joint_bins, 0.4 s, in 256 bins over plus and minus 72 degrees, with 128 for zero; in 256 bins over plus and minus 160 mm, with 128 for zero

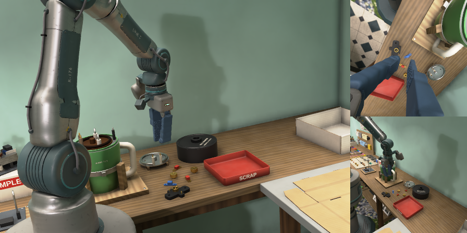R joints 23 14 120 5 45 21, 441 -158 182, 5 5 -100, 75 66 7, 22. Torso joints 171. Camera -866 -457 681, 93 17 -31, 15 -98 -10

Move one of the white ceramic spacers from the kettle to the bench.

103 114 128 121 143 165 63 128
